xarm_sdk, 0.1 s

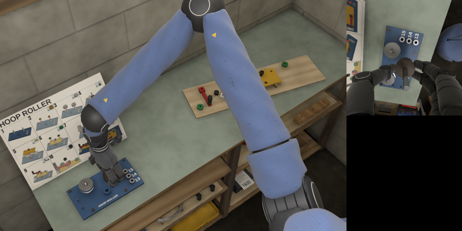R 611 -529 112, -1 0 -100, -67 74 1, 39, tips 0 -31 176, 15 32 178, -15 30 178. Base. Camera 376 229 1407, 0 -62 -79, -100 2 -2
arm.set_servo_cartesian([610.6, -529.2, 112.3, 179.3, -0.5, -137.8])
arm.set_gripper_position(219)
arm.move_thumb(0.0, -31.0, 176.4)
arm.move_index(15.2, 31.5, 177.9)
arm.move_middle(-15.2, 29.8, 177.5)
base.move(0.0, 0.0, 0.0)

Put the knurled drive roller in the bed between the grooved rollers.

arm.set_servo_cartesian([629.5, -510.2, 89.9, 179.7, 0.0, -137.2])
arm.set_gripper_position(136)
arm.move_thumb(0.0, -17.3, 172.4)
arm.move_index(15.2, 19.8, 174.9)
arm.move_middle(-15.2, 20.7, 175.3)
